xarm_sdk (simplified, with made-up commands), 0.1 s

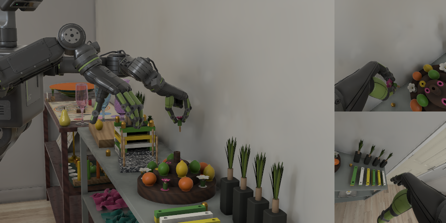R 433 -454 318, 0 0 -100, 98 -22 0, 96, tips 15 -12 123, 21 106 124, 4 106 125, -13 107 122, -28 104 102. L 589 26 223, 13 18 -98, -94 -30 -18, 11, tips 15 -33 124, 23 -57 125, 6 -60 125, -10 -43 56, -22 -42 51. Base. Camera 584 -1655 580, -2 98 -19, 100 2 1
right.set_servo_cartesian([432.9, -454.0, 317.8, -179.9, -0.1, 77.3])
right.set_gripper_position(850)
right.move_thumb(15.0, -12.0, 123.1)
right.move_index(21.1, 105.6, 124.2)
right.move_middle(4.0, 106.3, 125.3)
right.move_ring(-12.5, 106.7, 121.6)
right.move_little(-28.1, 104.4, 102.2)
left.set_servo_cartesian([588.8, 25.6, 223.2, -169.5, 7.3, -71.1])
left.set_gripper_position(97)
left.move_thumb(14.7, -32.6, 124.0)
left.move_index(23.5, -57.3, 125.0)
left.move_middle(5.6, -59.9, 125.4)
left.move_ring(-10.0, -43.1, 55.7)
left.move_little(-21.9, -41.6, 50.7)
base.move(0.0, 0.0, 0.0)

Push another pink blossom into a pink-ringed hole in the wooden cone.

right.set_servo_cartesian([432.8, -453.8, 317.9, -180.0, -0.1, 77.4])
left.set_servo_cartesian([595.3, -29.7, 214.0, -169.2, 6.8, -72.1])
left.set_gripper_position(0)
left.move_thumb(15.7, -44.6, 120.0)
left.move_index(23.1, -53.8, 123.8)
left.move_middle(5.6, -51.9, 121.4)
left.move_ring(-10.1, -43.3, 55.6)
left.move_little(-21.2, -40.7, 51.4)
base.move(0.0, 0.1, 0.0)
